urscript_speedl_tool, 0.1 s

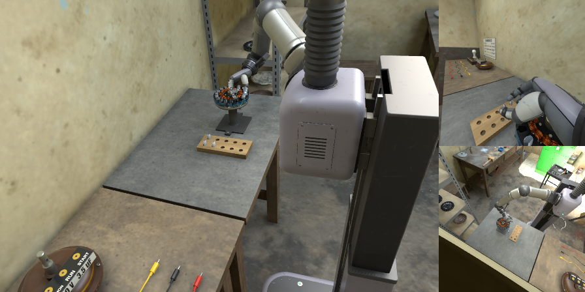R 6 609 1074, -1 65 -76, -98 -17 -13, 8, tips 13 25 104, 13 54 105, 6 36 59, -9 34 55. Base. Camera 1586, -7 61 79, 99 11 0

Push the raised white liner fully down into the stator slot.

speedl(in_tool([0.006, -0.004, 0.018, -0.18, 0.15, 0.00]), a=5)
rq_move(230)
set_thumb([0.000, 0.000, 0.000])
set_index([0.000, 0.000, 0.000])
set_middle([0.000, 0.000, 0.000])
set_ring([0.000, 0.000, 0.000])
set_base([0.000, 0.000, 0.00])
